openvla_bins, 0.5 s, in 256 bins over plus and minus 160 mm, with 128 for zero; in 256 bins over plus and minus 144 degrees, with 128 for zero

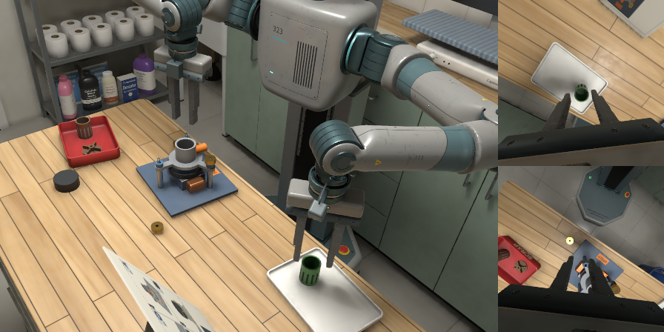R -159 -124 1191, -5 79 61, 90 30 -31, 38. L 124 173 927, -5 78 62, -98 -16 12, 52. Camera 777, 5 -79 -62

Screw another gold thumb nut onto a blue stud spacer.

110 153 181 130 97 104 75 128 128 128 128 128 128 103
